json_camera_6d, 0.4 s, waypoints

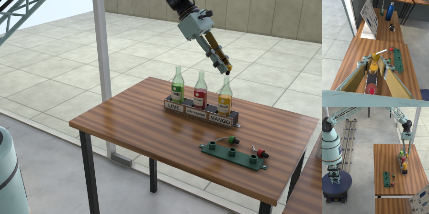R 255 -167 1393, 56 83 0, -56 38 -73, 28. Base. Camera 747, -1 -89 -46
{"arm": {"position": [0.255, -0.167, 1.393], "rotation": [0.604, -0.416, -0.680, -0.563, 0.380, -0.734], "gripper": 0.028}, "base": [0.000, 0.000, 0.000]}

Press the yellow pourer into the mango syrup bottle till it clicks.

{"arm": {"position": [0.256, -0.160, 1.397], "rotation": [0.609, -0.418, -0.674, -0.564, 0.369, -0.739], "gripper": 0.020}, "base": [0.000, 0.000, 0.000]}
